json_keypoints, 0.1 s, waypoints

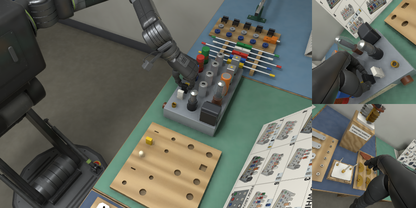R 443 -352 248, 0 0 -100, 98 -19 0, 96, tips 15 -12 123, 21 106 124, 4 106 125, -13 107 122, -28 104 102. L 481 377 75, -2 17 -98, -100 -8 1, 7, tips 15 -30 124, 15 -60 125, 6 -45 62, -11 -43 56, -22 -42 51. Base. Camera 773 -259 807, -35 54 -77, 84 54 -1
{"right": {"points": [442.9, -352.4, 367.9, 386.1, -340.8, 247.8, 499.9, -363.4, 247.9], "thumb": [15.0, -12.0, 123.1], "index": [21.1, 105.6, 124.2], "middle": [3.9, 106.2, 125.3], "ring": [-12.6, 106.7, 121.6], "little": [-28.2, 104.4, 102.2]}, "left": {"points": [483.4, 355.8, 193.6, 467.0, 375.6, 75.6, 494.4, 377.9, 75.3], "thumb": [14.8, -30.3, 124.1], "index": [15.4, -60.3, 125.4], "middle": [6.3, -45.3, 62.3], "ring": [-10.5, -42.7, 55.7], "little": [-21.7, -41.7, 50.8]}, "base": [0.0, 0.0, 0.000]}

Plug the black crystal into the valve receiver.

{"right": {"points": [442.9, -352.4, 367.9, 385.9, -341.5, 247.9, 499.9, -362.8, 247.9]}, "left": {"points": [482.6, 357.4, 189.5, 470.4, 376.6, 71.3, 490.3, 378.2, 71.2], "thumb": [17.0, -50.9, 117.3], "index": [18.5, -40.4, 117.5], "middle": [6.3, -45.3, 62.2], "ring": [-10.7, -42.9, 55.3], "little": [-20.9, -41.0, 51.3]}, "base": [-0.1, 0.3, 0.000]}
